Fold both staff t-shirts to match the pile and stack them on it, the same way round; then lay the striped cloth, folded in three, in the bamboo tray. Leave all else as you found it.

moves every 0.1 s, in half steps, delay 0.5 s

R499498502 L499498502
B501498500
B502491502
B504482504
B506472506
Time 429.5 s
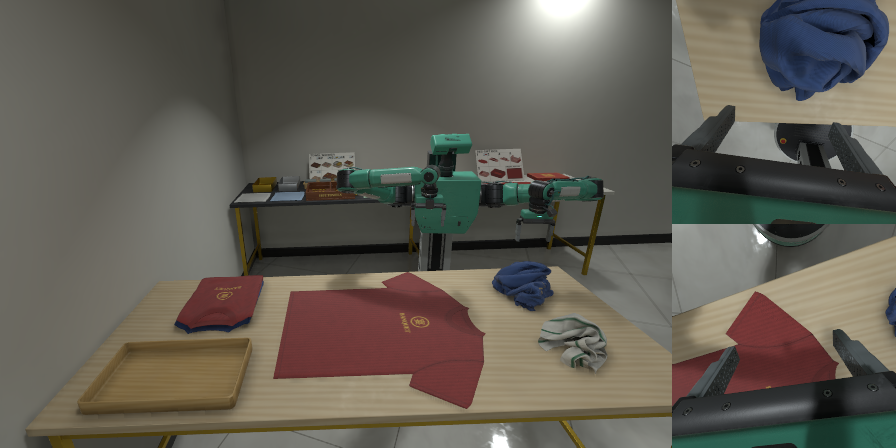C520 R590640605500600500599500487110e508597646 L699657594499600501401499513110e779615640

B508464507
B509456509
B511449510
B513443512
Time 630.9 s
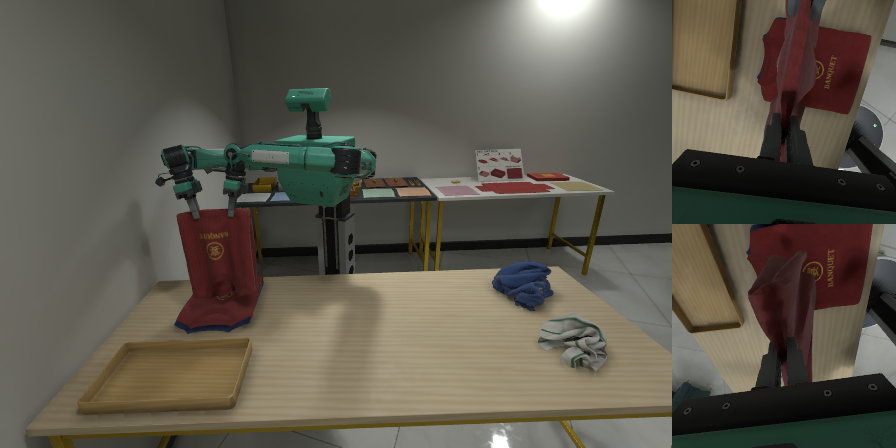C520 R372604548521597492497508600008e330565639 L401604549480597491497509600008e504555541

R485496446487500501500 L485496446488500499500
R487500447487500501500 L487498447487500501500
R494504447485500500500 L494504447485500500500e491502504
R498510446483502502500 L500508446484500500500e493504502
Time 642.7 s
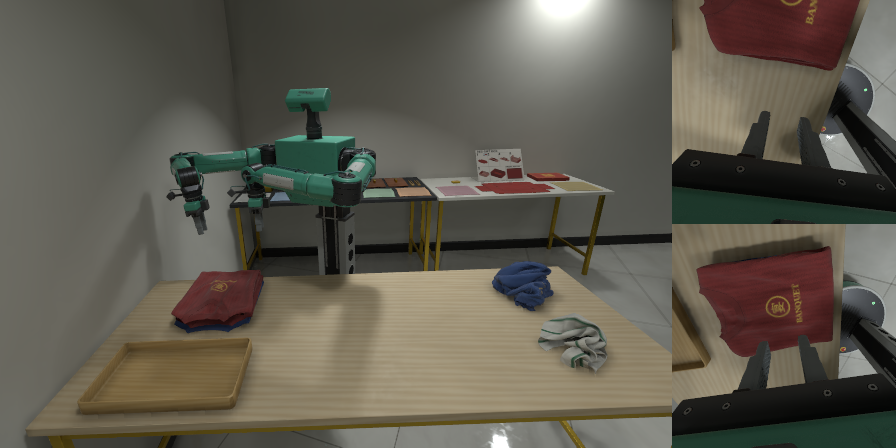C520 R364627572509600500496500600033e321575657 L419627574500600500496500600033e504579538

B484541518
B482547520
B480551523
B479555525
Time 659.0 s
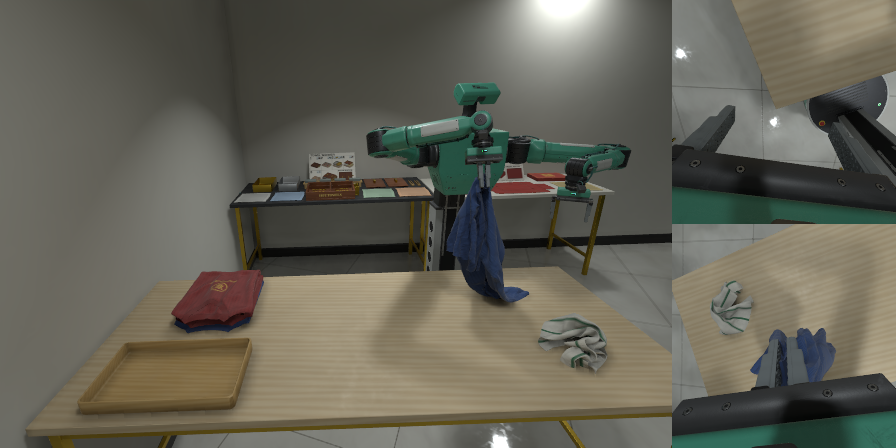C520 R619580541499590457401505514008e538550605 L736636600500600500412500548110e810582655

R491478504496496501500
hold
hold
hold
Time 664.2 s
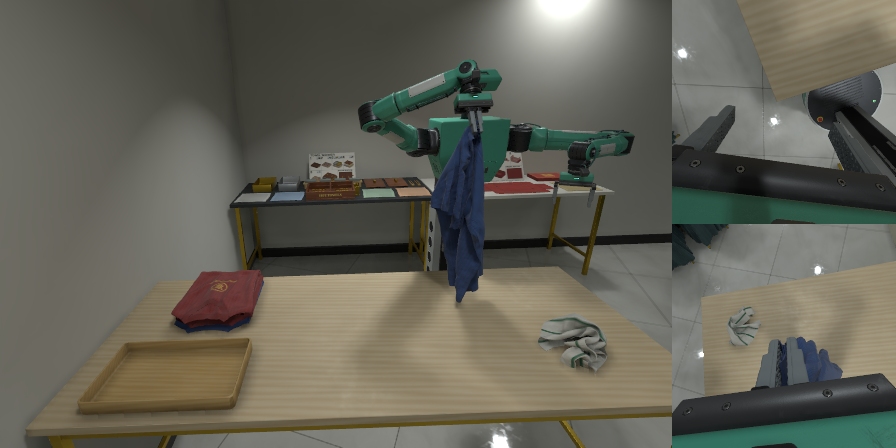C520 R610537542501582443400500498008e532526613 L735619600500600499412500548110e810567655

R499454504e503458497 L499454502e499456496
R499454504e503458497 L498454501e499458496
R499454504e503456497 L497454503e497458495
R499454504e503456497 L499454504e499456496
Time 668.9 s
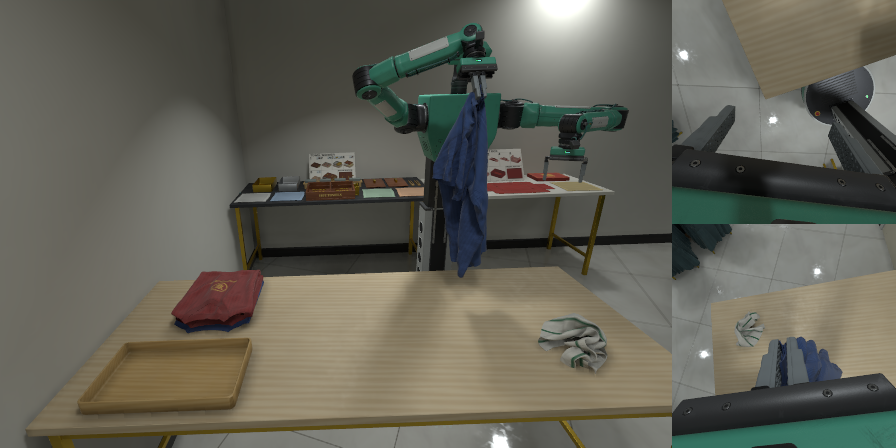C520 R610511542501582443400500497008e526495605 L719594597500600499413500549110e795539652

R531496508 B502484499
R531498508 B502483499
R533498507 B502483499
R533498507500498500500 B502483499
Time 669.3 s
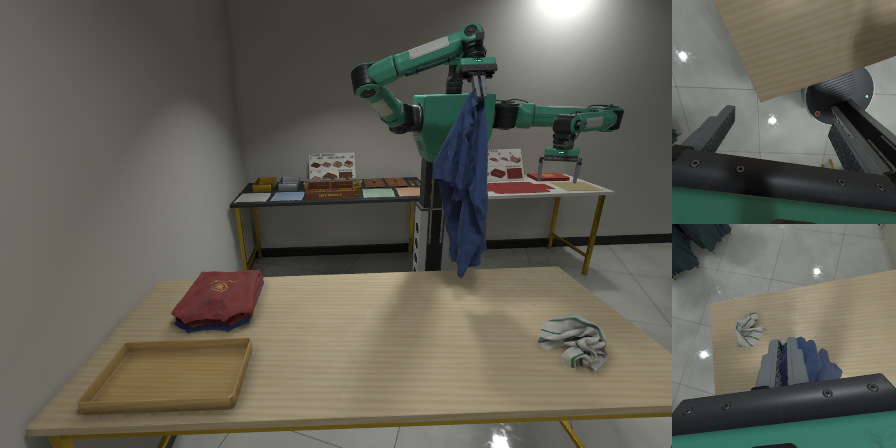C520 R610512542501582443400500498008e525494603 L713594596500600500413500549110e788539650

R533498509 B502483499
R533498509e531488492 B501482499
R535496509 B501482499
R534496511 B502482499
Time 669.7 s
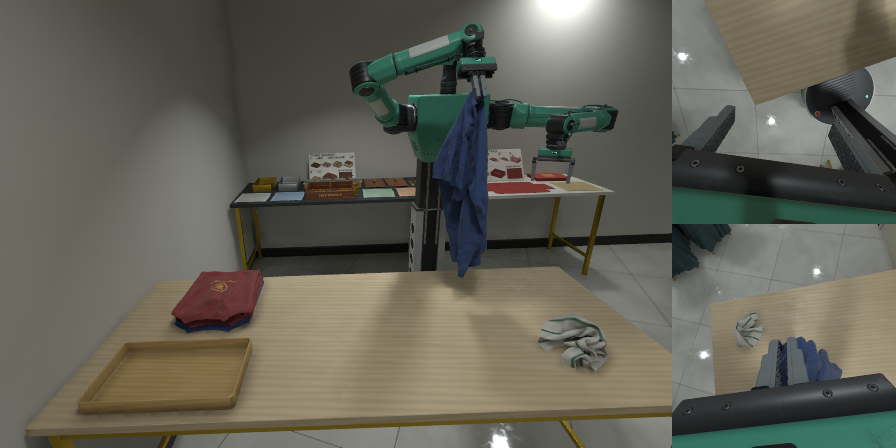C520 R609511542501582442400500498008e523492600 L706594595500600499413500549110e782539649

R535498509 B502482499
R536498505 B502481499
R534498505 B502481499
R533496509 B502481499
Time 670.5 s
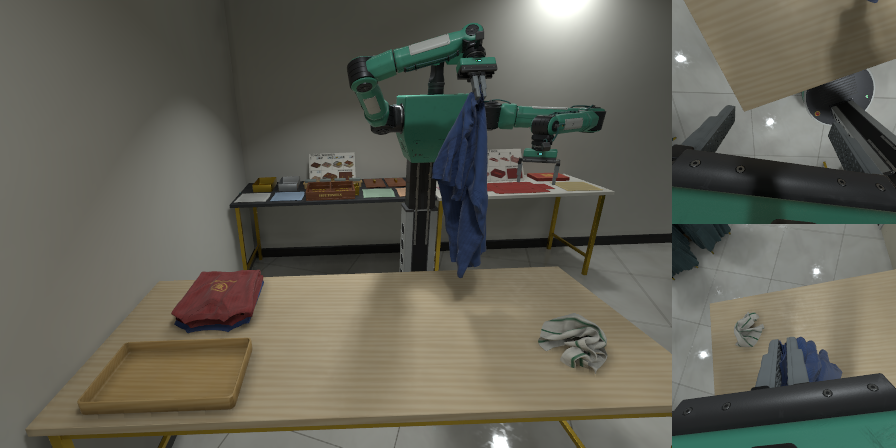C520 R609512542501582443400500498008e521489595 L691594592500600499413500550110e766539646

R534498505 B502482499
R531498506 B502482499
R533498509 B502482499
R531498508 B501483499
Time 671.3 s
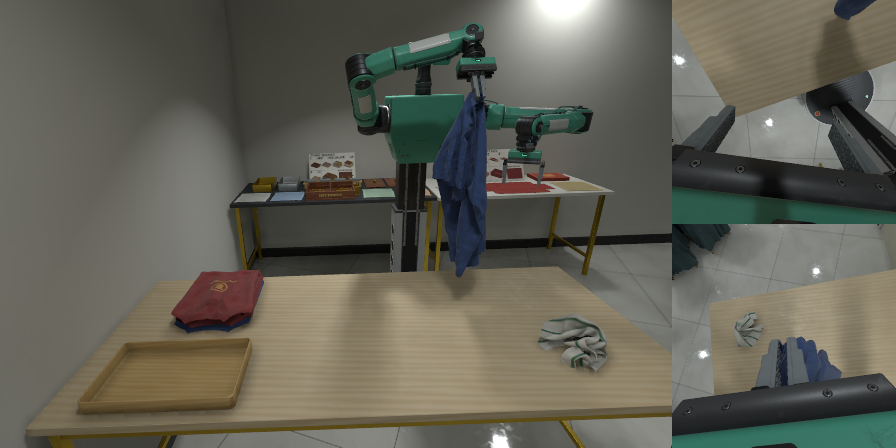C520 R609511542501582443400500498008e519487591 L674594589500600500414500550110e751539643

R528498505 B501484499
R527498507500498500500 B501485499
R529498508 B501485499
R527496509 B502485499
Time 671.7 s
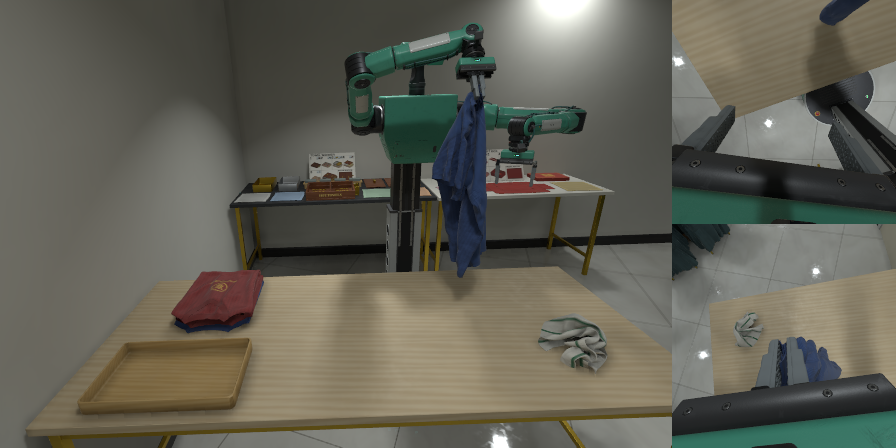C520 R609511542501582443400500498008e519486590 L667594589500600499414500551110e744539642

R527496507 B502486499
R523498506 B501486499
R523498506 B501487499
R523498508 B501487499
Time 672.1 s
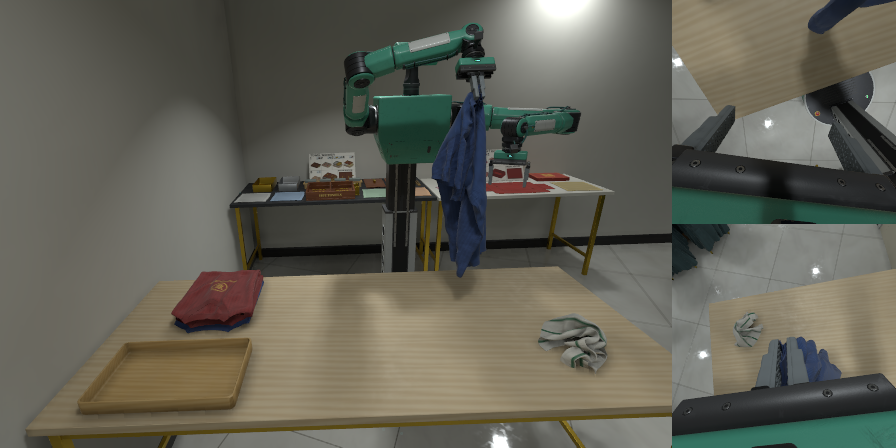C520 R608511542501582443400500498008e518485589 L660594587500600500414500551110e737539640

R521496508 B501488499
R521498506 B501489499
R519498507 B501489500
R519498507 B501490500
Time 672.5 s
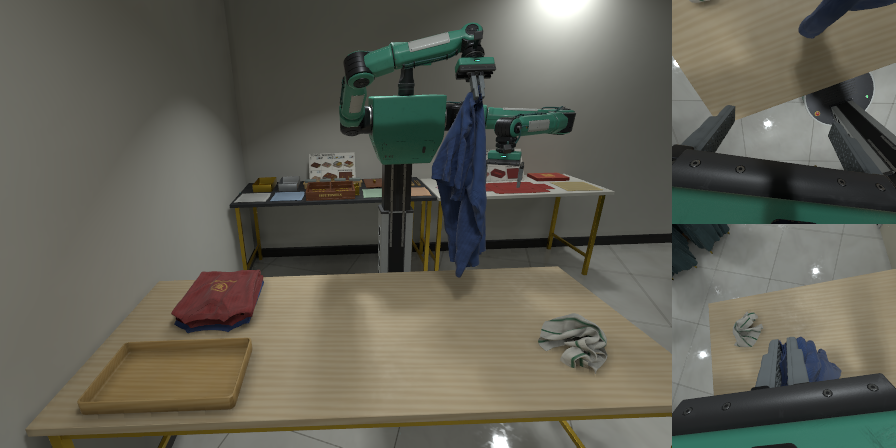C520 R608511542501582443400500498008e518485589 L655594586500600499414500551110e731539639

R517496505 B501490500
R515496506 B501491499
R513498506 B501492499
R511498507 B501493499
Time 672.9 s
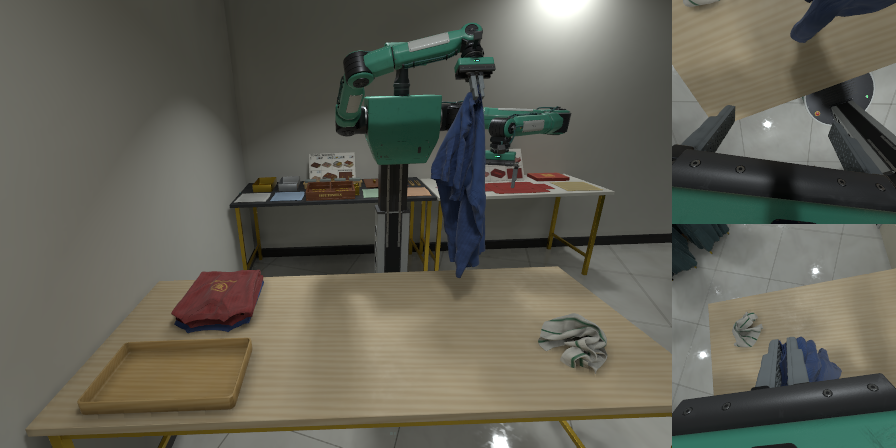C520 R608511542500582443400500498008e517485589 L649594586500600499414500551110e726539638

R511496505 B501493500
R511496505 B501494500
R507496506 B500495500
R507498506 B500495499
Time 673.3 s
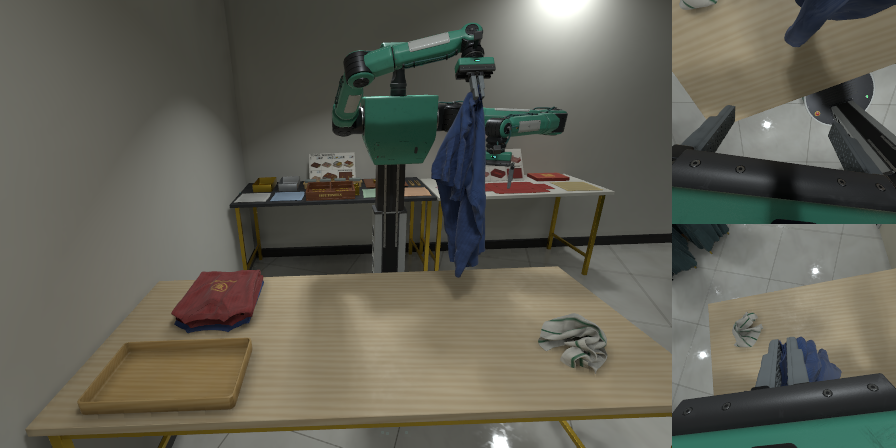C520 R608511542500582443400499499008e517485589 L645594585500600499414500551110e721539638

R505498505 B500496500
R503496505 B501497500
R501498502500498500500 B500498500
hold
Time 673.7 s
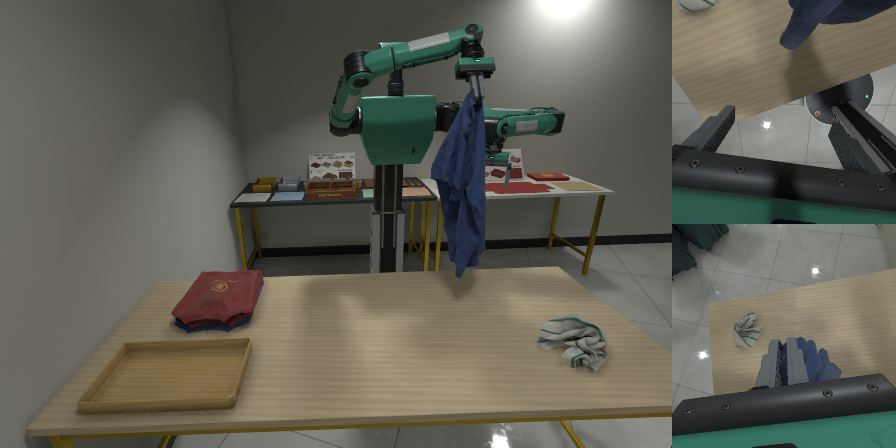C520 R608511542500582443400500499008e517485589 L642594585500600499414500551110e718539637

R499498504 B500499500
hold
hold
hold
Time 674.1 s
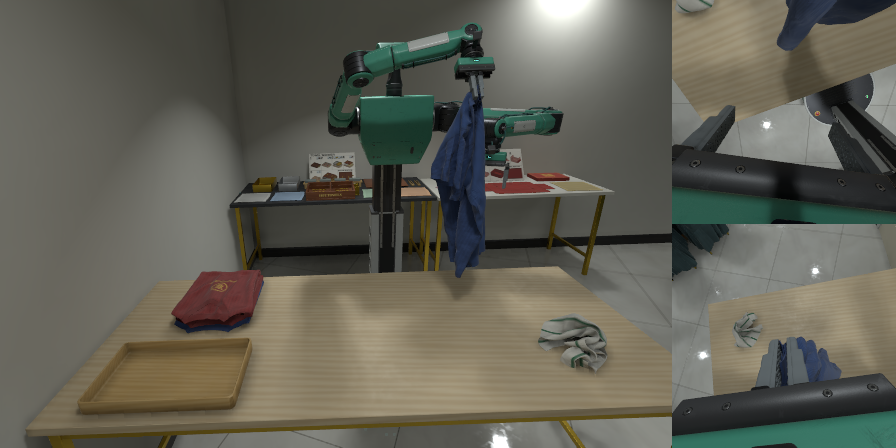C520 R608511542500582443400500499008e517485589 L640594585500600499414500552110e717539637

hold
hold
hold
hold
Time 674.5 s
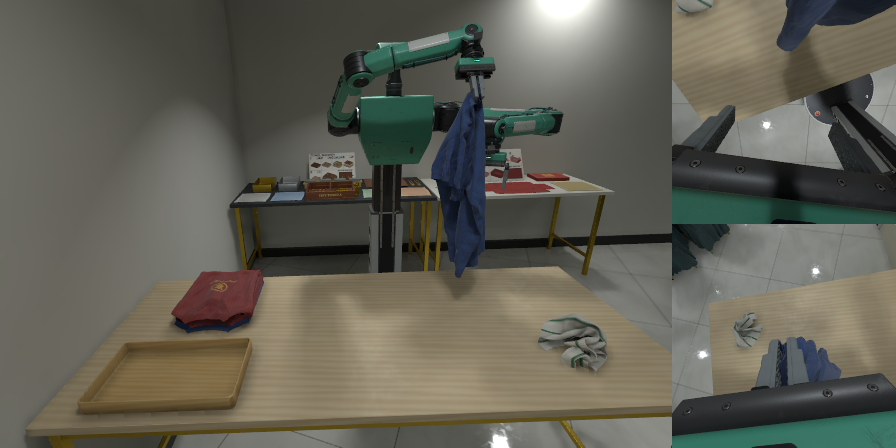C520 R608511542501582443400499498008e517485589 L640594585500600499414500552110e716539636

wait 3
R499500504507488506500 L502500507500504500500
R503504505515474512500 L508500510500508500500
R505506505519468515500 L511502511500508500500
R504508507519468515500 L513502512500508500500
R504508507519468515500 L513502512500510500500
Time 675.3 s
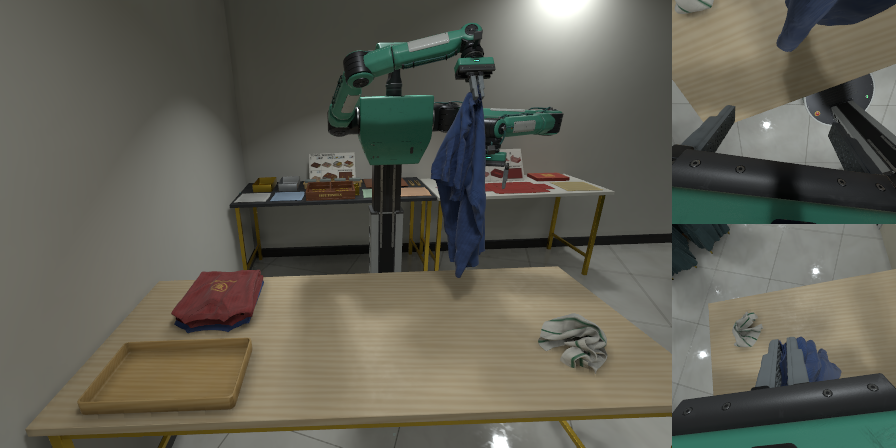C520 R608511542501582443400499498008e517485589 L640594584500600499414500552110e716539636

R503506505519468515500 L511500511500510500500
R502504507519468515500 L510500511500508500500
R500504506517468515500 L510502511500508500500
R500504506513466514500 L511502511500510500500
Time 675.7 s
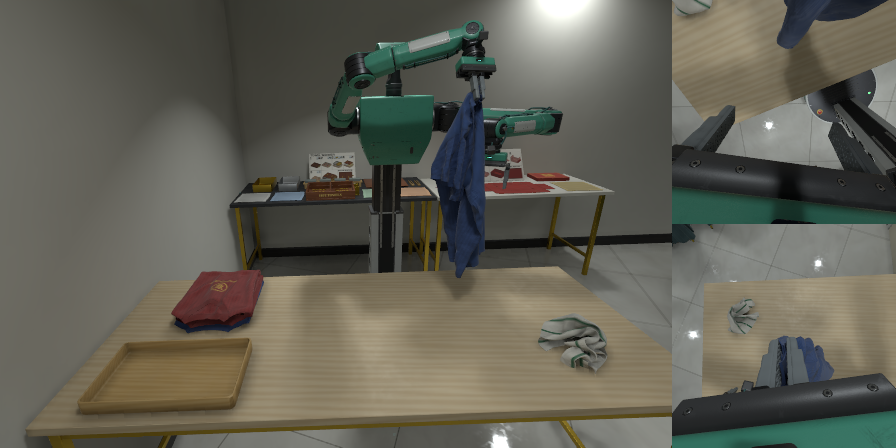C520 R608512542502586449401494486008e519486589 L641594585500600500416500555110e717539639

R499500504507466512500 L511502511500510500500
R497498503503464513500 L511500511500508500500
R497498505499462512500 L511502511501508498500
R497498505499462512500 L511502511501508498500
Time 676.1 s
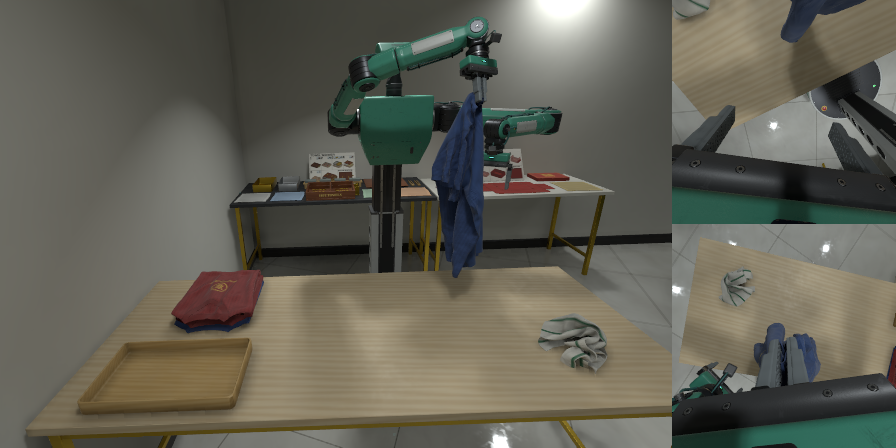C520 R610514542502592461408487463007e522489588 L644595587500600500420500560110e719539643

R495496503499462512500 L511502511500508500500
R495496503501462513500 L511500511498510499500
R497498503499462512500 L511500511498510499500
R497498503499462512500 L511502511500510500500
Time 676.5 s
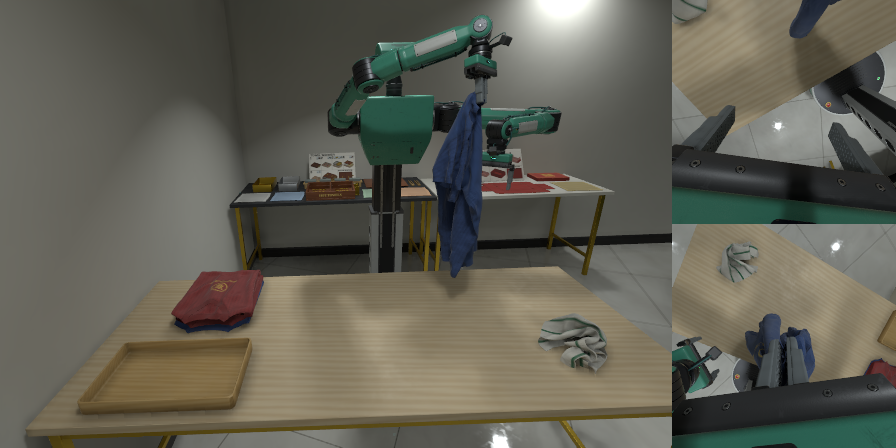C520 R611515543501595469424481439007e525490588 L648596589499600500424500566110e720538647

R497498503499462512500 L511502511500508500500
R497496503501464513500 L510502511500508500500
R497496505501464513500 L511502511500508500500
R497496505499462512500 L511502511500510500500
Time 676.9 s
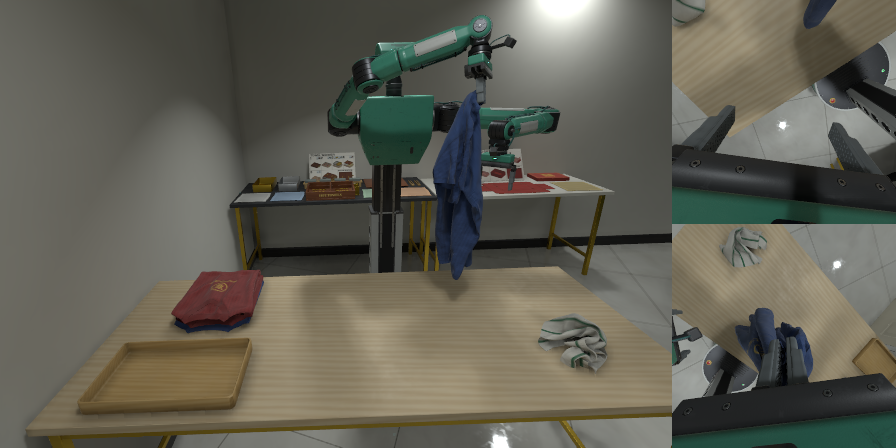C520 R610515543501595469445475420007e525490588 L650597591500600500429500570110e721538651

R495498505499462512500 L511500513500510500500
R495498503499462512500 L511500513500508500500
R495498503501462513500 L511502511500508500500
R497496503501462513500 L512502509500508500500
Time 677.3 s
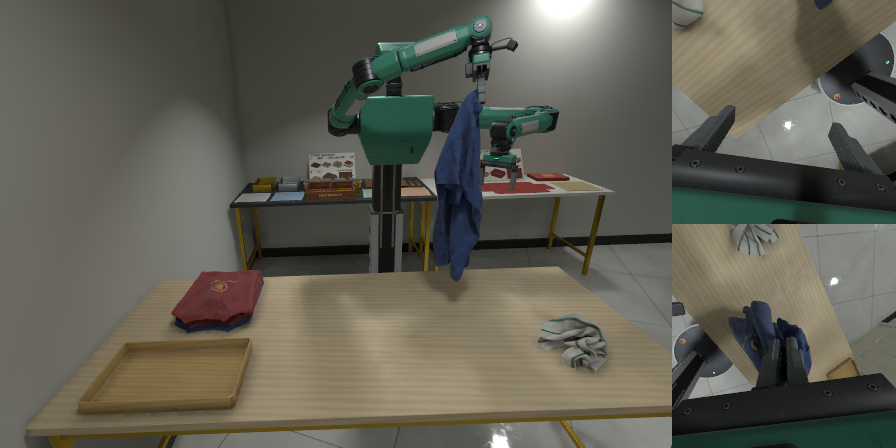C520 R611515543501595469471471409007e525490588 L653598593500600499434500575110e722538655

R497498503499462512500 L511502511501510498500
R497498503499462512500 L511502511501510498500
R497498503499462512500 L511502511500508500500
R497496505499462512500 L511500511500508500500
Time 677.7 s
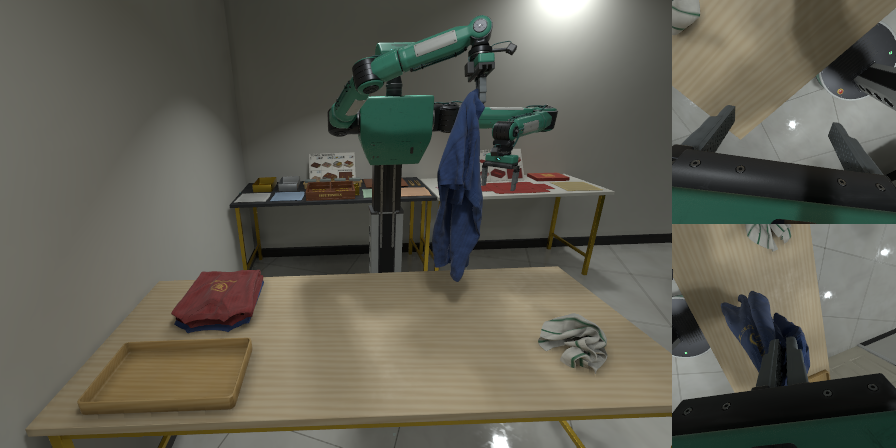C520 R610515543501595469499469405007e525490588 L656598595500600500439500579110e723537659

R497496505499462512500 L511500511500510500500
R495496503499464512500 L510500511500510500500
R495498503501464513500 L511502511500508500500
R497498503501462513500 L511502511500508500500
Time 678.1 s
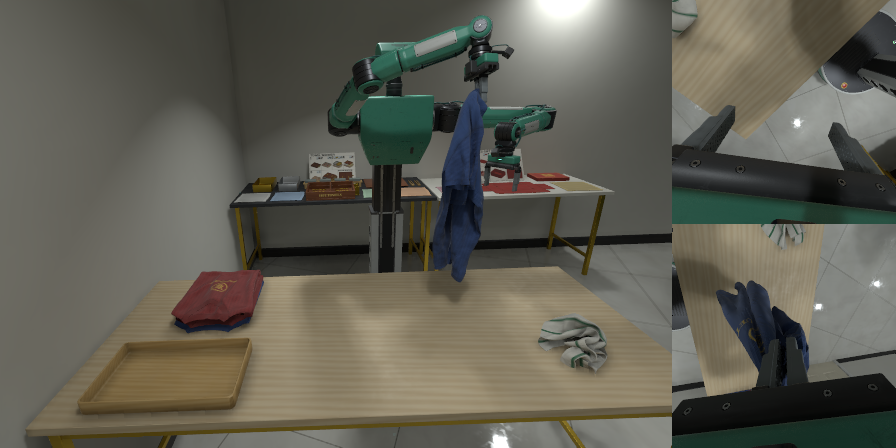C520 R611515543501595469528470409007e525490588 L659599597500600500444500583110e724537662

R497498503499462512500 L511502511500508500500
R497496503499462512500 L511502511500510500500
R495496505499462512500 L511502511500510500500
R497496505499462512500 L511500511500510500500
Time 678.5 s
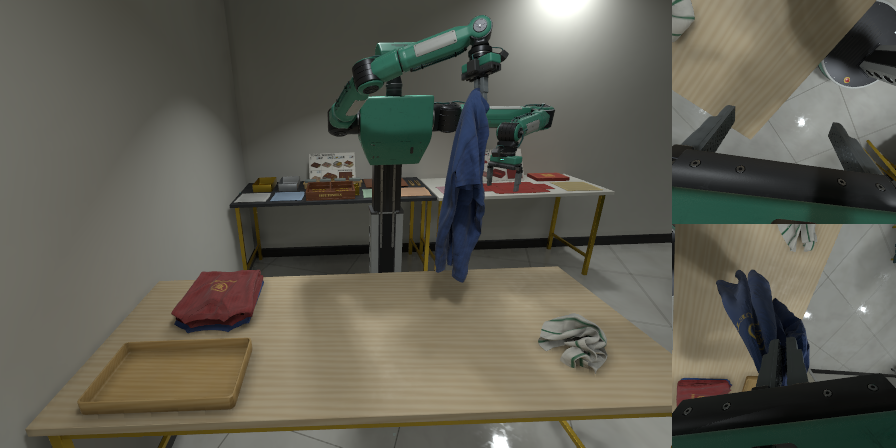C520 R611515543501595469553473420007e525490588 L662600599500600500450500586110e724536667

R497498503499462512500 L511500511498508499500
R497498503499462512500 L511502511498508499500
R497498503499464512500 L510502511500508500500
R497498503500478508500 L506500508
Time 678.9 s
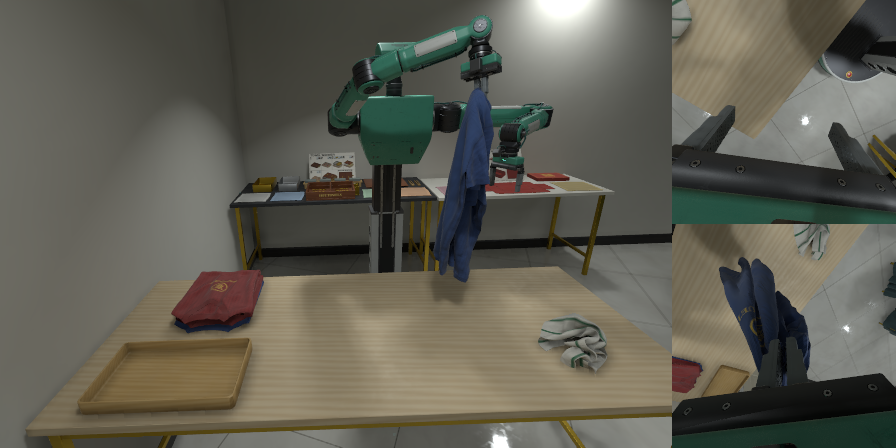C520 R611515543501595469575479438007e525490588 L665601600500600500455500589110e725535671

hold
hold
R495496503
hold
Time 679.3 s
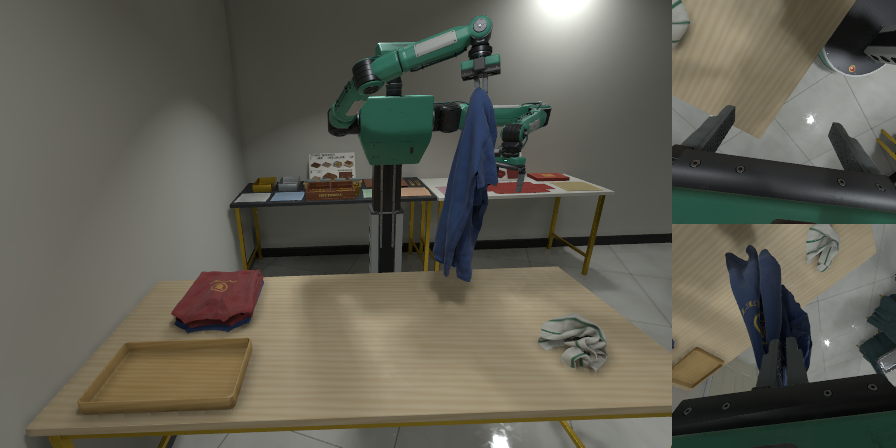C520 R611515543501595469591486461007e525490588 L668601602500600500461500592110e725535675

hold
R495496505 L495496503
R493496504
L495498503
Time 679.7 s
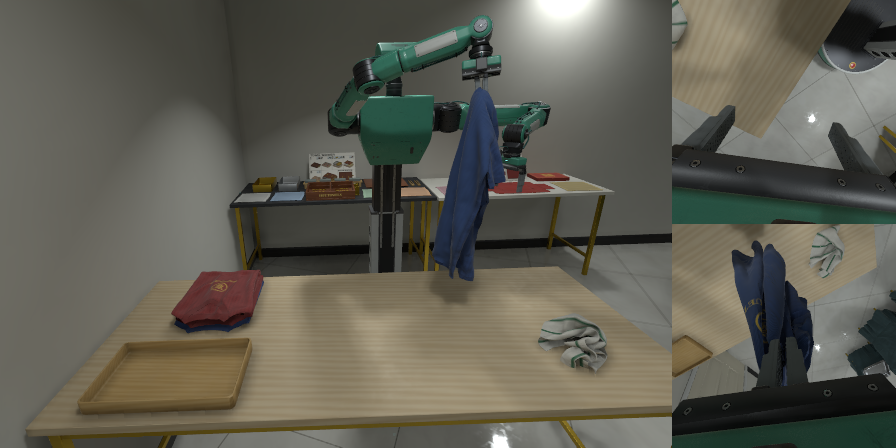C520 R611515543501595469595490470007e525491588 L669602603500600500463500593110e725534676

L495498503
hold
hold
hold
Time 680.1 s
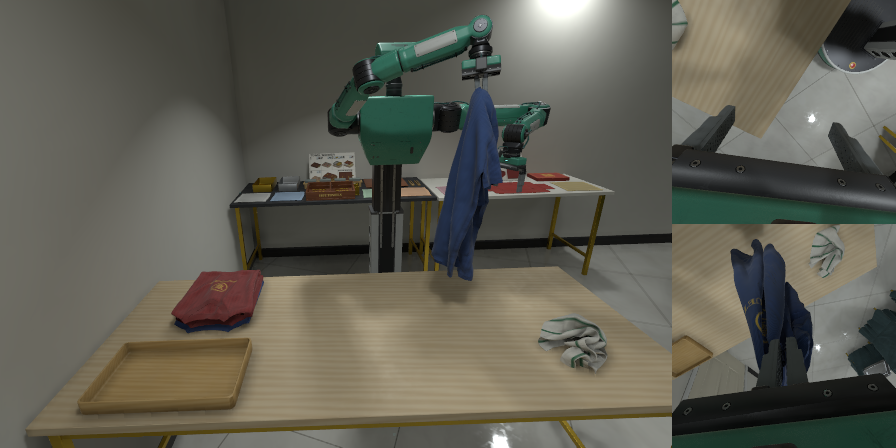C520 R610515543501595469595489469007e525490588 L669601603500600500463500593110e725534676

hold
hold
hold
hold
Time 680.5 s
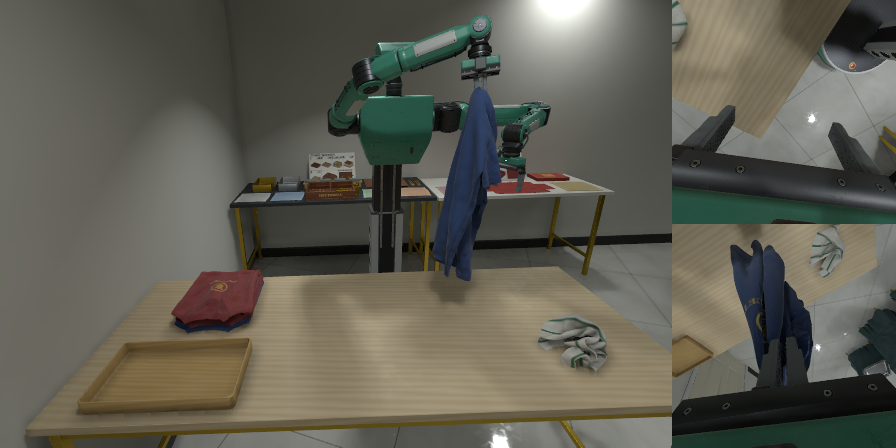C520 R610515543501595469595489469007e525490588 L668601603500600500463500593110e725534676

hold
hold
hold
hold
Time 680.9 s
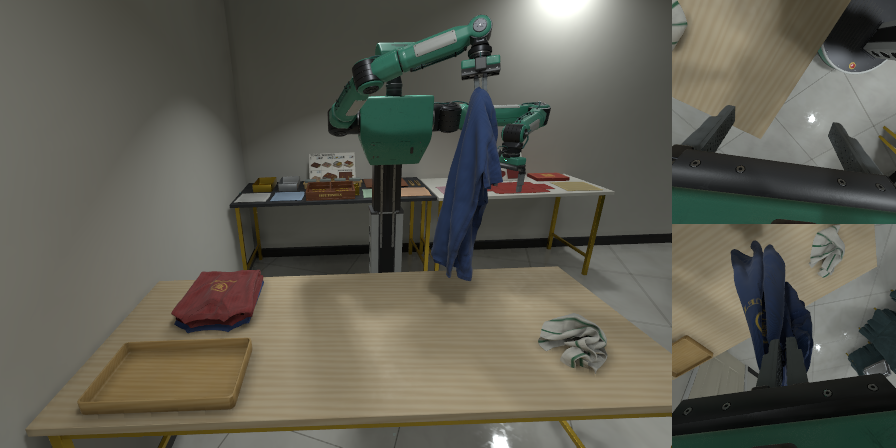C520 R610515543501595469595489469007e525490588 L669601603500600500463500593110e725534676

hold
hold
hold
R478532498499490504500
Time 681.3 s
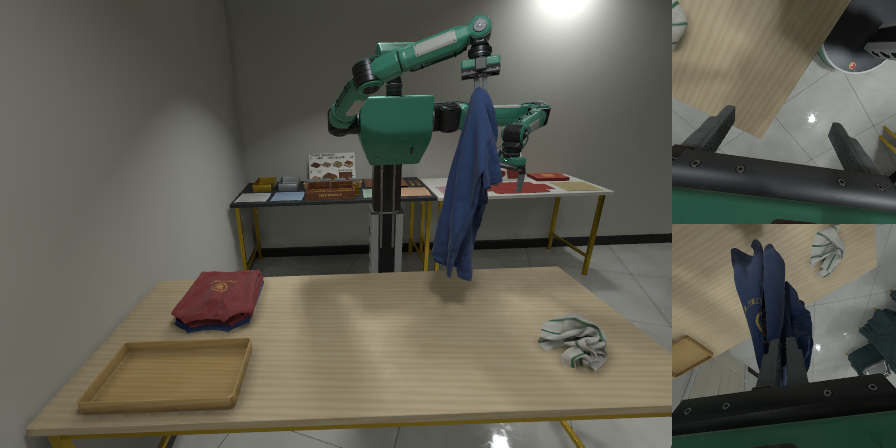C520 R610515543501595469595489469007e525490588 L669601603500600500463500593110e725534676

R456566492498482506500
R437582487500484506500
R430576490
R427572495501498504500
R428570499
R428568499499498504500
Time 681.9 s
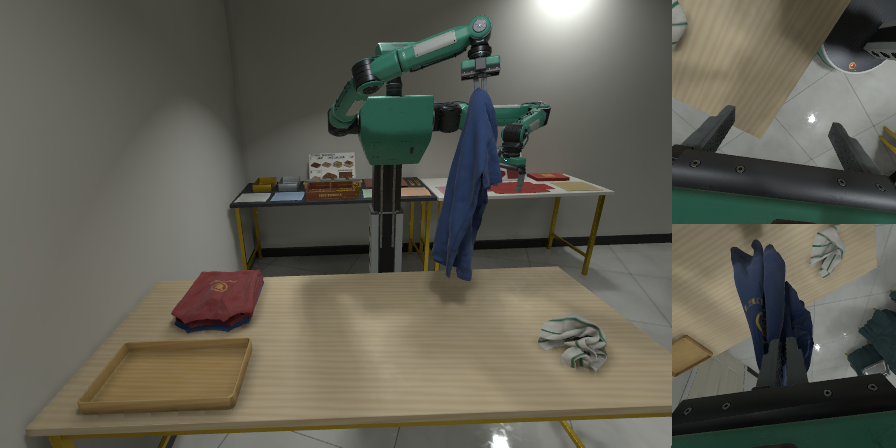C520 R609517543500595469595490472007e523491587 L669601603500600500463500593110e725534676

R426568497
R424568496501498504500
R422570496
R424570496501498502500
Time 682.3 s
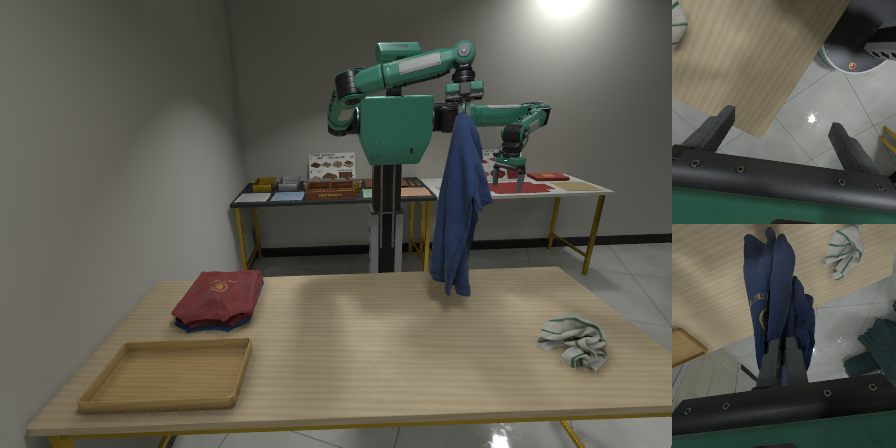C520 R596534540500595469597493479007e508500581 L668601603500600500463500593110e725534676

R424570496501498504500
R426566497
R426568497501498504500
R424568496
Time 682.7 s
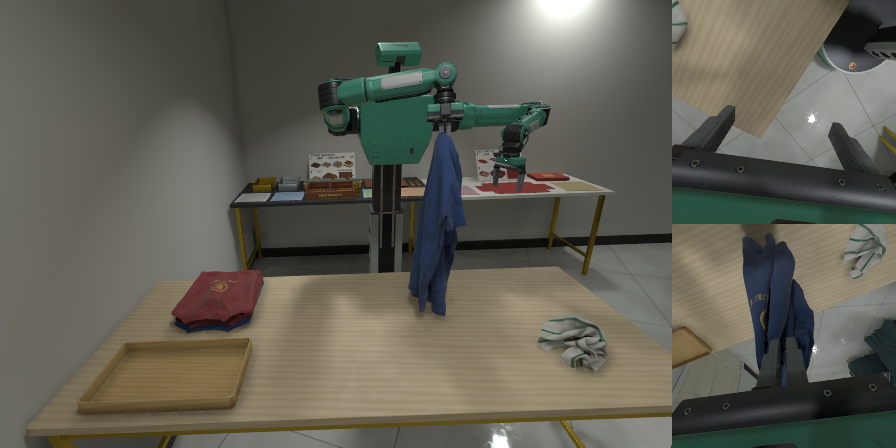C520 R581549539498595469598496480007e492508578 L669601603500600500463500593110e725534676

R424570496501498504500
R424570496
R424570496499498504500
R424568496
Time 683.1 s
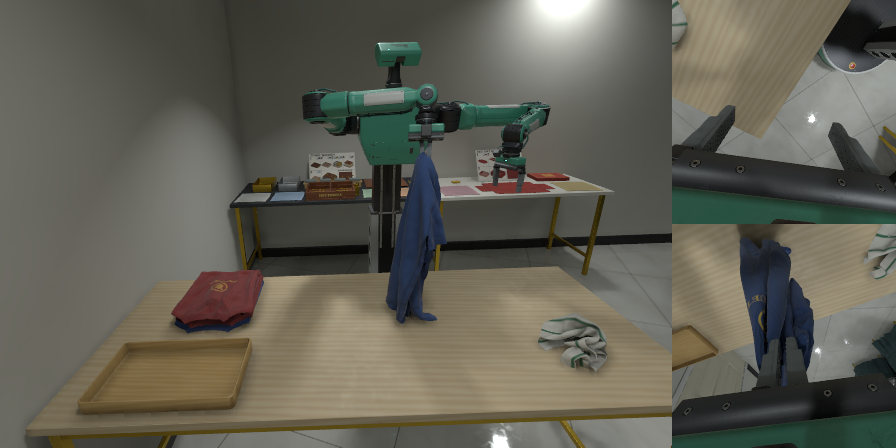C520 R566564537496595470598498481007e478515578 L668601603500600500463500593110e725534676

R426568497501498504500
R426570497
R426570497
R425568494499498504500
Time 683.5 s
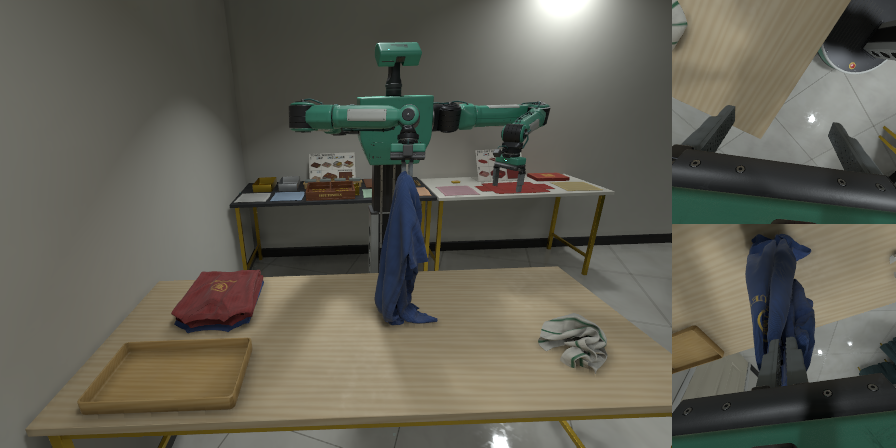C520 R551579536494595470598500482007e465523581 L668601603500600500463500593110e725534676

R425568494
R426568497499500504500
R426570499
R426568497499502502500
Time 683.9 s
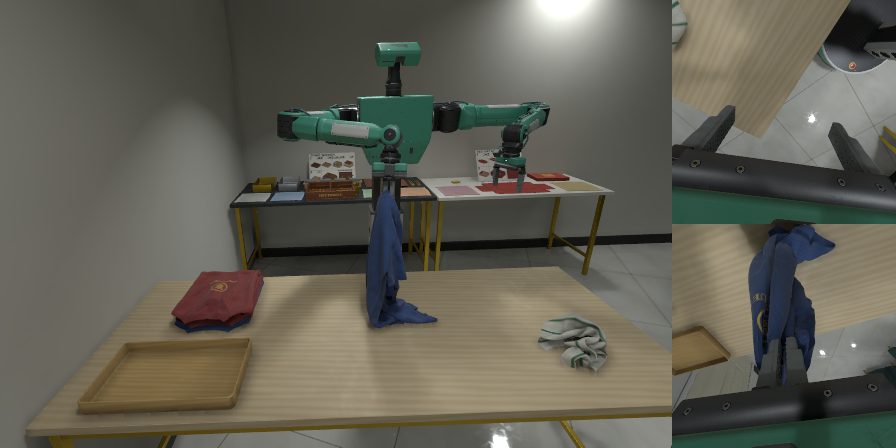C520 R538592535493595470599502483007e454531585 L668601603500600500463500593110e725534676

R424570496499504502500
R424570496498504501500
R426568497498504501500
R426568497498504501500
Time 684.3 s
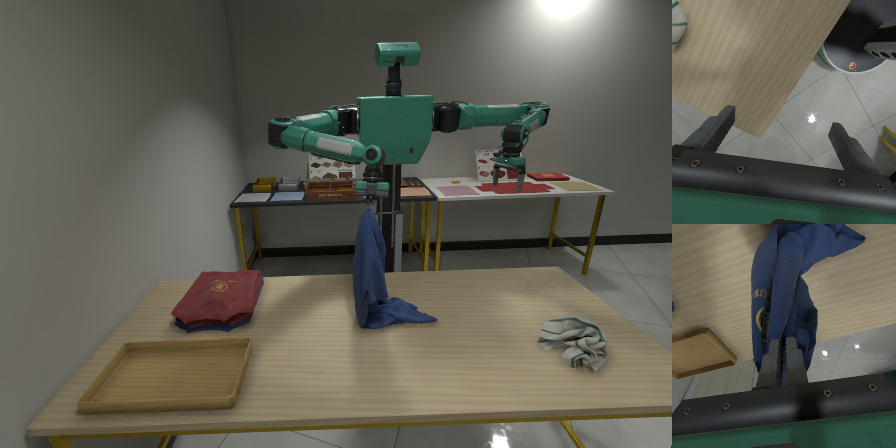C520 R523607533491595470599504484007e445537591 L668601603500600500463500593110e725534676

R426570497498504501500
R426570497498506501500
R426568499
R426568499498504501500
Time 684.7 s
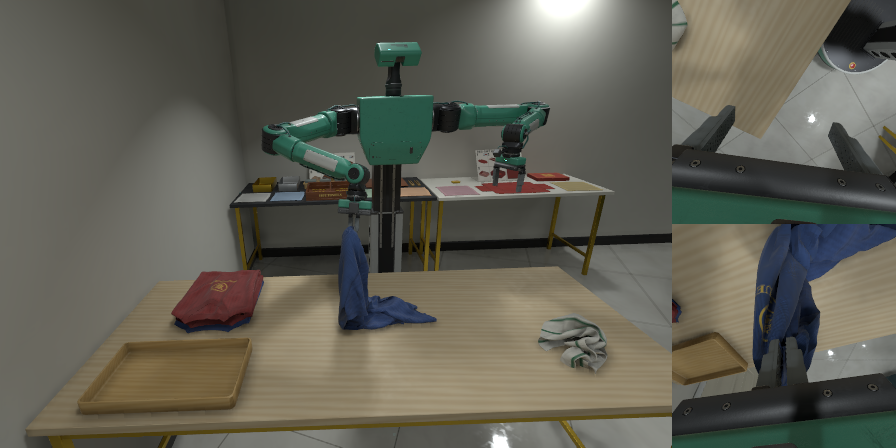C520 R506624532489595470598506482007e437544597 L668601603500600500463500593110e725534676

R426568497496504501500
R426568497496506501500e495522511
R426570497
R426570497498504501500
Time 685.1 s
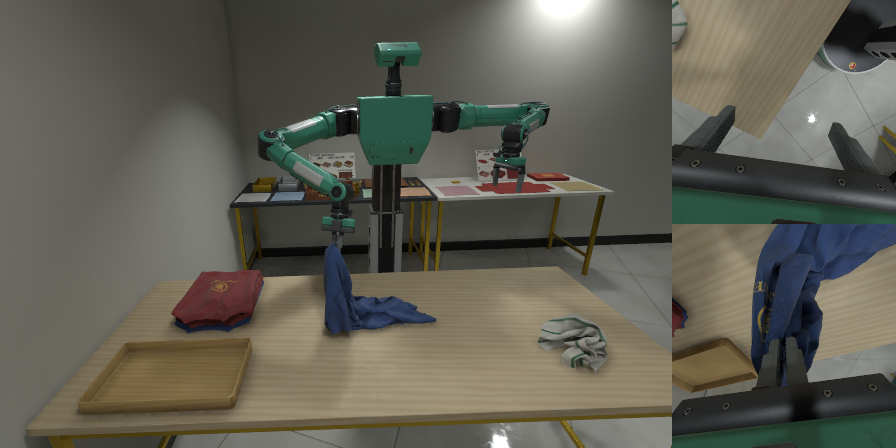C520 R491639531487594469597506478007e432550602 L668601603500600500463500593110e725534676

R426570497498504501500
R426568497498506501500
R426568497
R428568497498504501500
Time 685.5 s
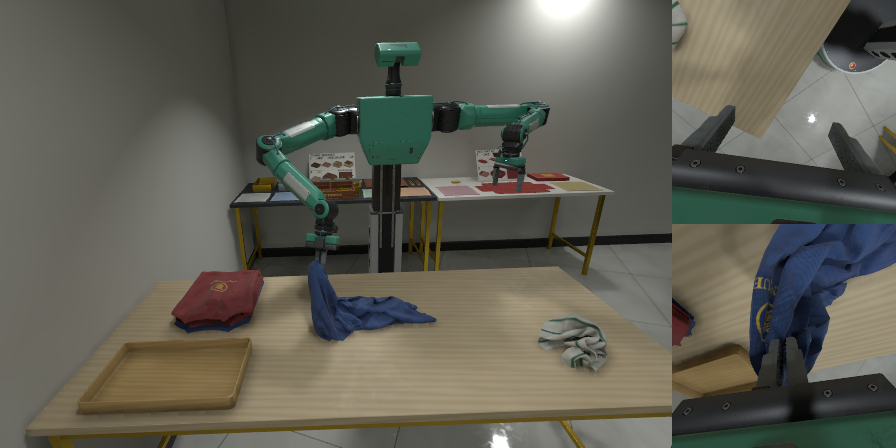C520 R476653530486594468597506475007e429555607 L668601603500600500463500593110e725534676

R428568497498504501500
R428568497498506501500
R426568497498506501500
R430570498
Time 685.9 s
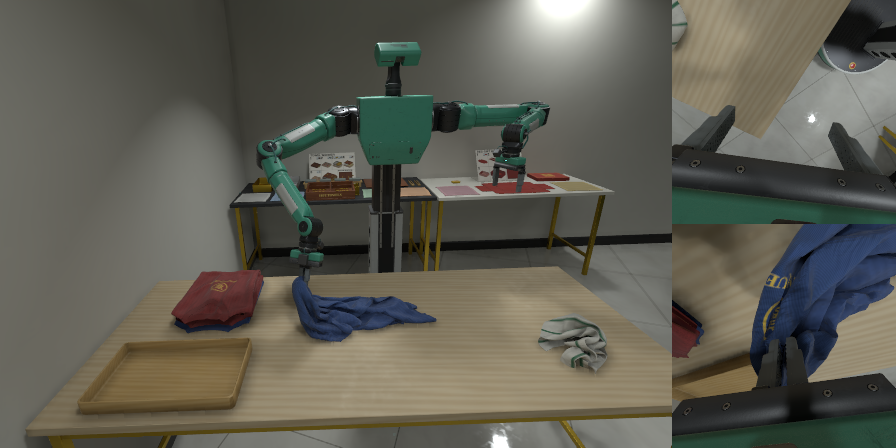C520 R463666529485593468596506472007e429561609 L668601603500600500463500593110e725534676

R434564501
R458540501
hold
R499498502498500499500
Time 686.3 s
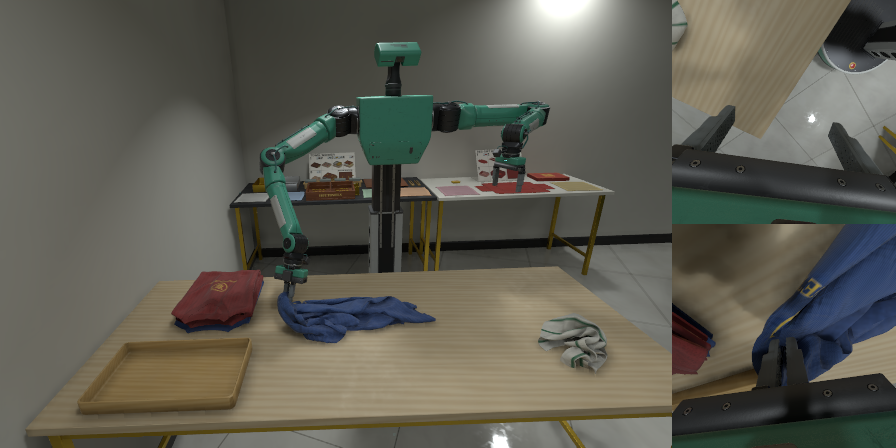C520 R446683528483593467595507469007e431568610 L668601603500600500463500593110e725534676

hold
R499498502
hold
hold
